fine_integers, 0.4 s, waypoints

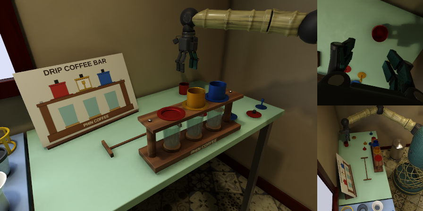R 911 -295 163, 2 1 -100, 0 -100 -1, 76. Camera 210 367 433, 74 -50 -45, -58 -82 -3
91131,-29478,16325,-31329,-75,-279,7571

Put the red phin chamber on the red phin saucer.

95536,-31702,9841,-31375,190,144,7571
